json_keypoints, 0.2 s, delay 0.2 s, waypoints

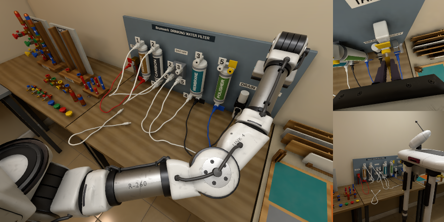R 895 -331 288, 46 -1 -89, 0 -100 1, 12. Base. Camera 294 -296 684, 57 39 -72, 54 -84 -4
{"arm": {"points": [839.3, -330.5, 394.2, 894.8, -315.5, 287.7, 894.9, -347.2, 288.0]}, "base": [0.0, 0.0, 0.000]}

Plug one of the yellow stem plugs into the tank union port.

{"arm": {"points": [842.8, -331.3, 394.1, 897.4, -321.3, 287.3, 897.6, -341.5, 287.4]}, "base": [0.1, 0.1, 0.000]}
